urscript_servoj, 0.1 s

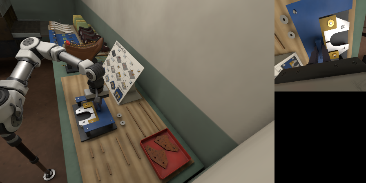R joints -76 109 77 127 67 88 32, 599 56 96, -1 0 -100, -100 -10 1, 14. Torso joints 571. Base. Camera 533 -443 649, 39 65 -65, 91 -40 15
servoj([-1.3330, 1.9079, 1.3496, 2.2111, 1.1670, 1.5440, 0.5643])
rq_move(223)
set_torso([0.571])
set_base([0.000, 0.000, 0.0000])

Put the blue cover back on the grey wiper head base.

servoj([-1.3323, 1.9033, 1.3587, 2.2167, 1.1767, 1.5378, 0.5613])
rq_move(255)
set_base([0.000, 0.000, -0.0001])
